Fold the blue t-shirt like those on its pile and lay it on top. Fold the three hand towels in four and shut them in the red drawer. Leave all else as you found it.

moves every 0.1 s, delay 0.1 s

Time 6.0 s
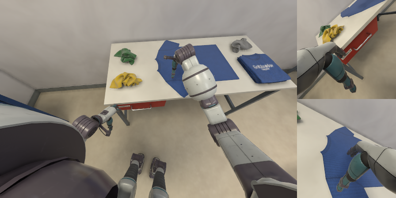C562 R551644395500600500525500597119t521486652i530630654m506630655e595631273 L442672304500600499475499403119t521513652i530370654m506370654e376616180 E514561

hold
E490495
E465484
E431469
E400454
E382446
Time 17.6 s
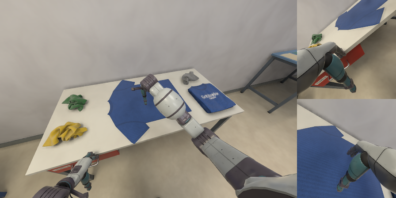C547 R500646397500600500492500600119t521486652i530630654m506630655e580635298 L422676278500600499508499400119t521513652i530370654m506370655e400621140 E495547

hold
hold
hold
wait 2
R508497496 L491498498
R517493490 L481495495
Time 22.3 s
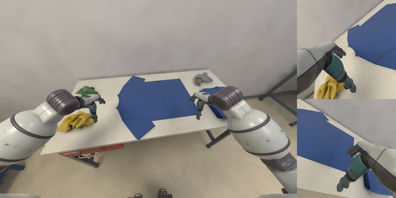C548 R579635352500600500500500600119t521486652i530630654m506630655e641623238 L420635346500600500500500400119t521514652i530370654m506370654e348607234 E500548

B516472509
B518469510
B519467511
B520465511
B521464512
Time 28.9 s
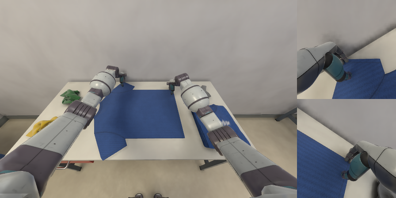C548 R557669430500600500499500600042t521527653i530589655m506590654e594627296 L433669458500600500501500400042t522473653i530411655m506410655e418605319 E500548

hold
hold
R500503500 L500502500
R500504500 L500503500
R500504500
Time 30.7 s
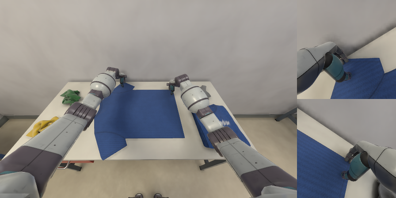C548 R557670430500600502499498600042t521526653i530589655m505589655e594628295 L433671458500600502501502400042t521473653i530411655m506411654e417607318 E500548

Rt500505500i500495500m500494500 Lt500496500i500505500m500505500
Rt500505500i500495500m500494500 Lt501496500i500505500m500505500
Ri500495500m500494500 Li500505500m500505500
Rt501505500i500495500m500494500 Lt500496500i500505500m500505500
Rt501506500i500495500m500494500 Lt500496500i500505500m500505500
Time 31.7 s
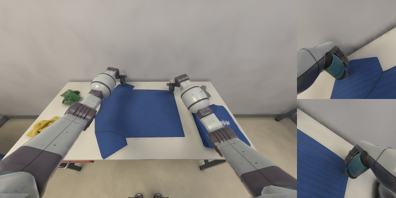C548 R557670430500600502499498600014t521537654i530573655m506570655e594628295 L433671458500600503501503400017t521464653i530427655m506426655e417607318 E500548

Rt500507499i500494499m500493499 Lt500494500i500507500m500505500
Rt500507500i500495500 Lt500494500i500507500m500506500
Ri500496500m500497500 Lt500494500i500507499m500506500
Rt500501500i500495500m500498500 Lt500494500m500506500
Rt501508498i500496499m500497499 Lt500493499m500505499
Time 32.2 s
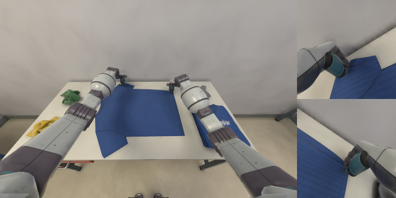C548 R557670430500600503499497600000t521544654i530566655m506563655e594628295 L433671458500600503501503400001t521457654i530437655m506435655e417607318 E500548

Rt503523492i499487494m501492496 Lt501492499
Rt504535486i499480490m501488494 Lt501490497i500506498m500502499
Rt505538483i499477489m502487493 Lt503477492i499515494m500507497
Lt505465485i498524489m501511494
Ri499477489 Lt505463482i498526487m501512493
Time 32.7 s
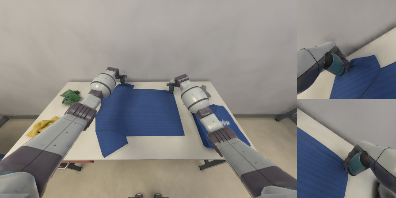C548 R557670430500600503499497600000t521547653i530563654m506561655e594628295 L433671458500600503501503400000t521453654i530438655m506439655e417607318 E500548

Lt505466484i498523489
hold
hold
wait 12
R500503500 L499499501
R500500499 L499496500
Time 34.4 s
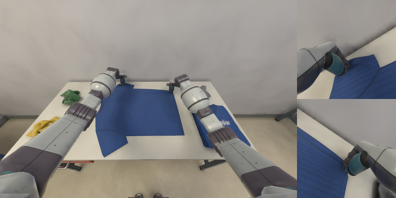C548 R557670430500600503499497600000t522547653i530563654m511561655e595628295 L433671458500600503501503400000t520449653i531441654m503440654e417607318 E500548

R501497499 L499491499e492498499
R501493499 L500487498
R500491498 L500484497
R500492497501500500500 L501486495
R501494497 L500488494501500500500
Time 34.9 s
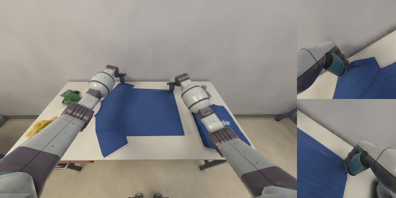C548 R557667429500600503499497600000t522547653i530563654m511561655e595628294 L433665457500600503501503400000t520449653i531441654m503440654e414607316 E500548

R501494497501500500500e506499498 L500487493
R500494497 L500487492
R500495496 L500488491501500500500
R500497497500500501500 L500492492
R500498498 L500495494
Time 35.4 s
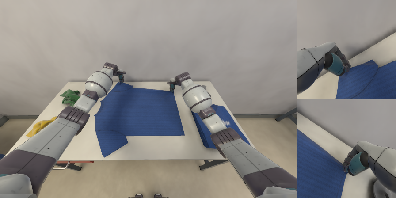C548 R557663428500600504499496600000t522547653i530563654m511561655e598628293 L433658453500600505501505400000t520449653i531441654m503440654e408610312 E500548

R500499499501500500500 L500497498
L500500499
hold
hold
hold
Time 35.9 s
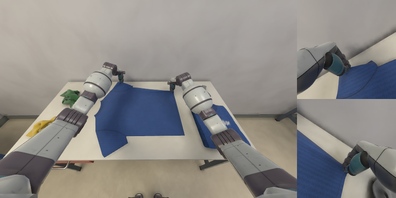C548 R557663427500600505499495600000t522547653i530563654m511561655e598628292 L433656451500600505501505400000t520449653i531441654m503440654e407610311 E500548

hold
L500501500
hold
L500501500
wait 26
R500499499 L500495496501500500500
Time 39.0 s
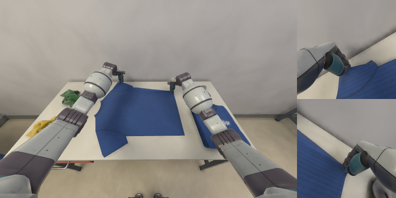C548 R557663427500600505499495600000t522547653i530563654m511561655e598628292 L433657451500600505501505400000t520449653i531441654m503440654e407610311 E500548

R500498497501500500500 L499490491
R501497495503500500500 L499484484502500500500
R501497494504500500500 L500480480504500500500
R501497493504500500500 L500480478504500500500
R500497493503500500500 L500483477503500500500
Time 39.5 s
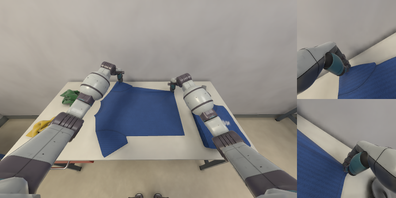C548 R557662426500600509499491600000t522547653i530563654m511561655e600630289 L433650445500600509501509400000t520449653i531441654m503440654e401614305 E500548

R501498494503500500500 L500487477503500500500
R501499493504500500500 L500490476503501500500
R501501492504500500500 L499491474503500499500e480507478
R500498492504500500500 L500492472503500499500
R501499492504500500500 L499493472504500500500
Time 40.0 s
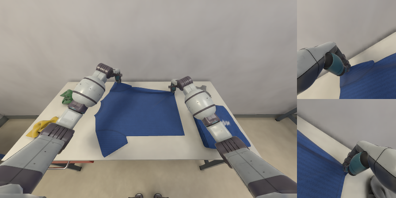C548 R557661422500599516499484599000t522547653i530563654m511560655e602633283 L433643433500599516501516401000t520449653i531441654m503440654e391619294 E500548

R501500491504500500500 L500496471504500500500
R501500491504500500500 L500497471503500500500
R501500492504500500500 L500498471503500500500
R501501492504500500500 L500500473504500500500
R500502491504500500500 L500504473503500500500
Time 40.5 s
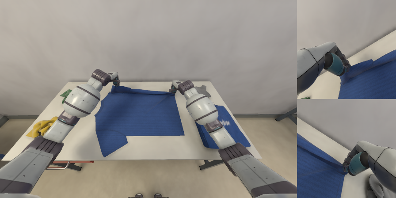C548 R558660418500597523499477597000t522547653i530563654m511560655e605636277 L433640417500597524501524403000t520449653i531441654m503440654e382624280 E500548

R500502491504500500500 L500508473503500500500
R500503491504500500500 L500511473504501500500
R501503491504500500500 L500514474504500500500e489507471
R500504491504500500500 L500515474503500500500
R500504492504500500500 L501515475503500500500
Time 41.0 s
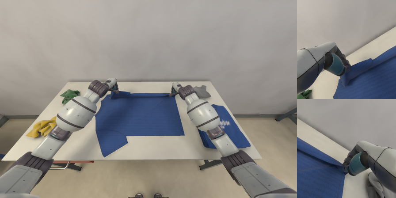C548 R558661413499595530499470595000t522547653i530562654m511560655e606639269 L433645403499595531501531405000t520449653i531441654m503440654e376629264 E500548

R500505492503500500500 L500515476503500500500
R500504493503500500500 L500516477503500500500
R500505493503500500500 L500517477503500500500
R500505493503500500500 L501519478503500500500
R501506493503500499500 L501519479503500500500
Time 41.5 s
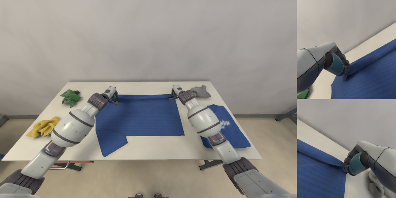C548 R558663409499593536499464593000t522547653i530562654m511560655e607642262 L433653390500593537501537407000t520449653i531441654m503440654e374633248 E500548

R500506494503500500500 L500520479503500500500
R500506495503500500500 L500520480502500500500
R500506495503500500500e501502491 L500518484502500500500
R500504497 L500513490
L500507495
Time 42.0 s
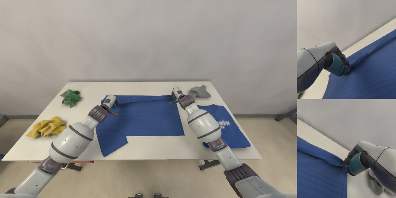C548 R558666407499591541499459591000t522547653i530562654m511560655e607644256 L433663380500591541501541409000t520449653i531441654m503440654e375637234 E500548

hold
R500501500 L500500500
hold
hold
hold
hold
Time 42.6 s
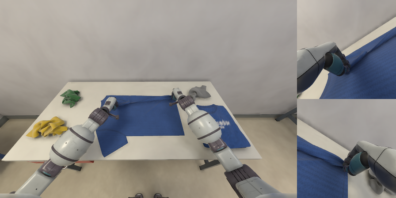C548 R558667406499591542499458591000t522547653i530562654m511560655e607644256 L433665379500591542501542409000t520449653i531441654m503440654e375637232 E500548

L500499500
hold
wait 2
R500501499501500500500 L500501498501500500500
R500501498502500500500 L500502494502500500500
R501502496 L500502492502500500500e499500491
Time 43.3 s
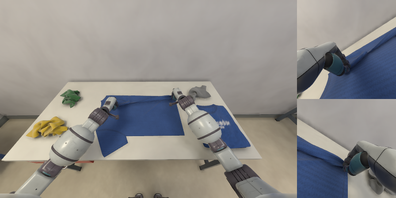C548 R558667406499591542499458591000t522547653i530562654m511560655e607644255 L433665378500591542501542409000t520449653i531441654m503440654e375637232 E500548

R501501497502500500500 L500502492502500500500
R500501497 L500503493
R499502497501500500500 L500503494501500500500
L500501496
hold
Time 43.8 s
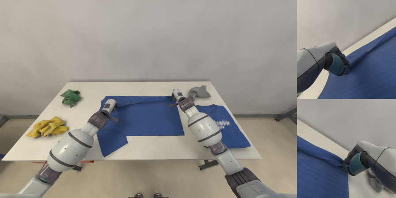C548 R558667405499589545499455589000t522547653i530562654m511560655e607645252 L433666375500589545501545411000t520449653i531441654m503440654e375638227 E500548

hold
hold
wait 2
R500500499t503531487i499483492m496492495 Lt505473488i498517492m503507496
Rt501510495i500502499m496506500 L500500499t503494496i499498499m502491499
R501500499t500486499i500521500m498520500 L500500498t501517501i501477501m501476501
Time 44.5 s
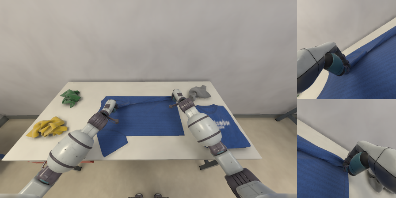C548 R558668404499589545499455589000t522547653i530562654m509560654e606646252 L433666374500589545501545411000t520449653i530440654m504440654e375638226 E500548

R501500499t500479500i499526500m499524501 Lt501524502i501473500m501472502
R500500498t500476501i499523500m499520499 L500500499t501524502i500477501m501480501
Rt500488501i500511500m499513500 L500500499i499489500
Rt500493501i500503500m500506500 Lt500504500
Rt500494501
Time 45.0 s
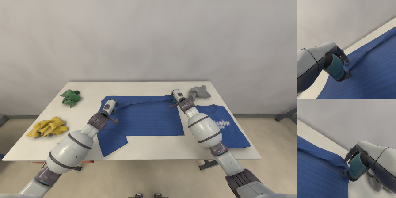C548 R558667404499589545499455589038t522530652i530590654m506587654e607646252 L433666373500589545501545411041t521473653i530412655m506411655e375638225 E500548

Ri500499500 L500500500
Rt500493501
hold
hold
Rt500493501
hold
Rt500492501
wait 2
R500501501499500500500 L500499503499500500500
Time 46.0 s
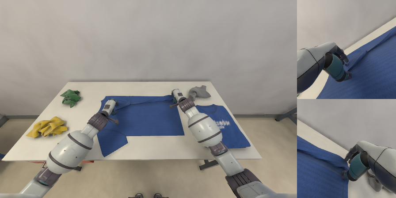C548 R558667404499589545499455589041t522528653i530589654m506589654e607646252 L433666373500589545501545411042t521473654i530411655m506411655e375638225 E500548

R499498502496500500500t499492501 L500497506496500500500
R498494505492500500500 L500495511492500500500
R497491509489500500500 L500495515488500500500
R496490512487500500500t500502500 L500496517486500500500
R496494512486500500500t501505499 L500498518486500500500
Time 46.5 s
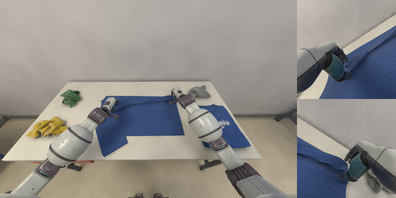C548 R557665405499594535499465594048t521520654i530589654m506589654e608642259 L433665377500594535501535406042t521473654i530411655m506410655e373635235 E500548

R497497513486500500500t501506499 L500500520486500500500
R497498516486500500500 L501502522486500500500
R497499515486500500500 L501502519487500499500
R497500511486500500500 L501503513487500499500
R497501507487499500500 L501504507486500500500
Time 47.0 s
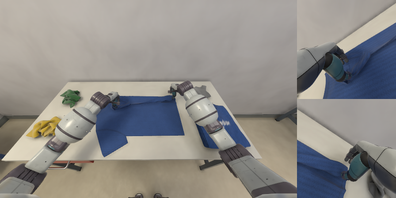C548 R556664411500599510499490599043t522526653i530589654m506589654e605635278 L434665386500599510501510401042t521473654i530411655m506410655e375631256 E500548

R497502504487500500500 L501503503486500500500
R498504503488500500500 L501502501488500500500
R497504502491500500500 L501502500491500500500
R498503501495500500500 L501502499495500500500
hold
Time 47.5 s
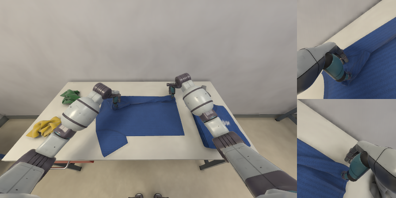C548 R554665413500599488499512599043t522526653i530589654m506589654e599630290 L434667387500599488501488401042t521473654i530411655m506410655e378628268 E500548

hold
hold
hold
R500501496 L500500495
R500500492 L500500488e492498492
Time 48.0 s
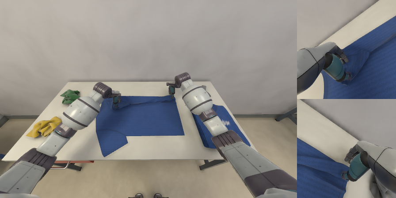C548 R554665413500599486499514599043t522526653i530589654m506589654e599629291 L434667387500599486501486401042t521473654i530411655m506410655e379628269 E500548

R500500486 L500500480
R500499482 L500500474
R500500479 L500500472
R500500479 L501500473
R501501479e511503487 L500500474
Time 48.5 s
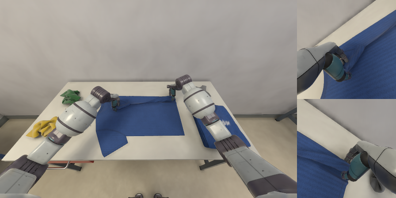C548 R554665405500599487499513599043t522526653i530589654m506589654e602632285 L434667376500599487501487401042t521473654i530411655m506410655e373628261 E500548

R501502479 L500500474
R500502479499500500500 L501501472
R500502478 L500501471
R500501477 L500500472
R500503476 L500500473
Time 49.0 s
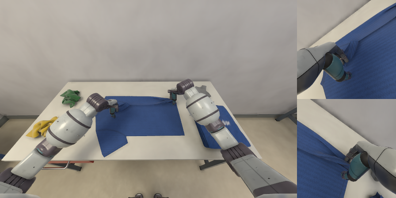C548 R554666394500599487499513599043t522526653i530589654m506589654e608635276 L435667361500599487501487401042t521473654i530411655m506410655e368627249 E500548

R500503476 L500500474
R501501476500500500500 L501500475
R501499476501500500500 L501498477501500500500
R500497476503500500500 L501497478503500500500
R500495475504500500500 L500495479504500500500e487490481
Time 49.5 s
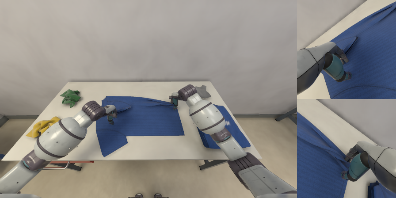C548 R554666380500599488499512599043t522526653i530589654m506589654e613637265 L435667347500599488501488401042t521473654i530411655m506410655e362625239 E500548

R500493474503500500500 L499492479503500500500e487489482
R500491474503500500500 L500490481503501500500e489490483
R501489475503500500500 L501488482504500500500
R501487475503500500500 L501487483504500500500
R501486475503500500500 L500486485503500500500
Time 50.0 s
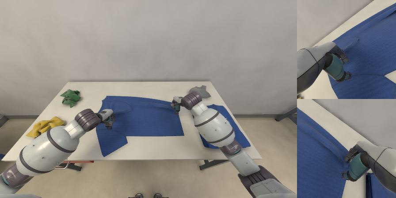C548 R555662367499600495499505600043t522526653i530589654m506590655e619638252 L435662337500600495501495400042t521473654i530411655m506410655e356620228 E500548

R500488479503500500500 L500488488502500500500
R499491485 L500491492502500500500
R500495493 L500495496
R500499498500500499500
hold
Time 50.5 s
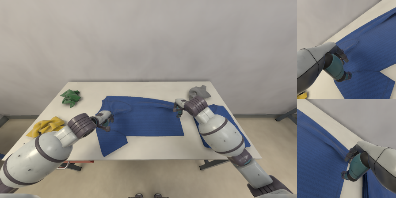C548 R555656358499600500499500600043t522526653i530589654m506590655e623638245 L435656331500600500501500400042t521473654i530411655m506410655e353616224 E500548

hold
R502500504500496500500t500501500m500498500 L500500500
R503500507500491500500t500504500i500496500m500495500
R505500511500487500500
R506501514500483501500t500504500i500496500
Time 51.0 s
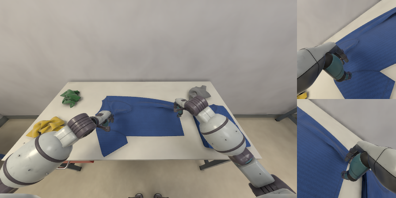C548 R555656359501600500493500600040t522527653i530588654m506587655e625636246 L435656331500600500501500400042t521473654i530411655m506410655e353616224 E500548

R507500516500481501500i500499500
R507500516500482501500t500510498i500494499m500496499
R507499515500482501500t500501500i500499500m499500500
R506500515500481501500t500504500i500497500m500498500
R506500515500481501500t500496501i500503501m500502500
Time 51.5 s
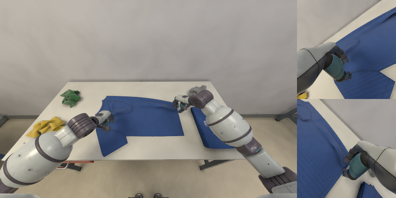C548 R558657367501600500461500592026t522535652i530582654m506583654e633627252 L435656331500600500501500400042t521473654i530411655m506410655e353616223 E500548

R507500516500482501500m500501500
R507499516500482501500
R506500515500482501500
R506500515500482501500
R506500515500481500500
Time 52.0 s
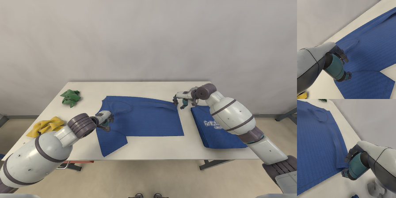C548 R562656375500600500432500573032t522532653i530584655m506584654e636620261 L435656331500600500501500400042t521473654i530411655m506410655e353616224 E500548

R506500516500481500500
R506499516500482501500
R506500515499482501500
R506500515499482500500
R507500516500482500500
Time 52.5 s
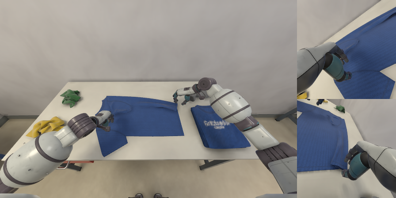C548 R565657383500600500411500545032t522532653i530585655m506584654e633616273 L435656331500600500501500400042t521473654i530411655m506410655e353616224 E500548

R506500515500482500500
R505500512500486500500
R503499508500490499500
R501500504500495499500
hold
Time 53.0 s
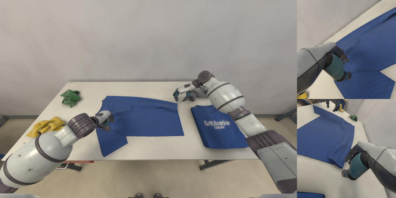C548 R568657390500600500402500518032t522532653i530585655m506584654e628613284 L435656331500600500501500400042t521473654i530411655m506410655e353616223 E500548

hold
hold
hold
R496502500
R491504500500501501500
R485507499
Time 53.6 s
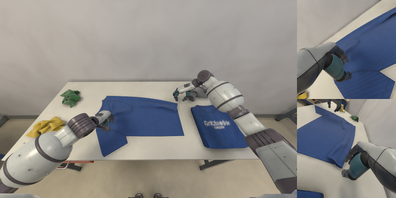C548 R567657391500600500401500517032t522532653i530585655m506584654e627613285 L435656331500600500501500400042t521473654i530411655m506410655e353616223 E500548

R483510500500502501500
R482512501500503501500
R484513500500503501500
R485514500
R486515500501501501500
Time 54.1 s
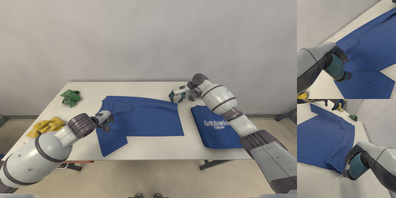C548 R559662391498600500402498521032t522532653i530585655m506584654e623617285 L435656331500600500501500400042t521473654i530411655m506410655e353616223 E500548

R489513500
R493510500
R497505501
hold
R500500500
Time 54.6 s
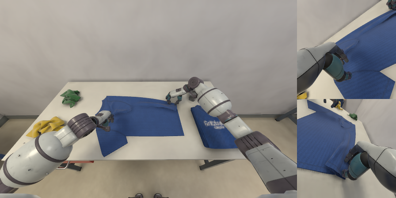C548 R554668391497600500402497522032t522532653i530585655m506584654e620620285 L435656331500600500501500400042t521473654i530411655m506410655e353616223 E500548

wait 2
R500501500
R500503500
R500504500
R500503500
R500503500
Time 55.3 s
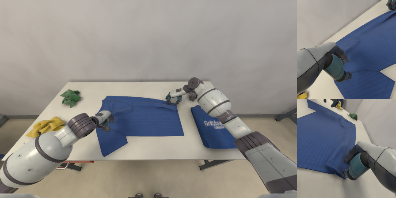C548 R554669391497600501402497522032t522532653i530585655m506584654e620620284 L435656331500600500501500400042t521473654i530411655m506410655e353616223 E500548

R500503500
Rt499500500
hold
hold
R500502503500499500500
R500502505500498500500i500499500
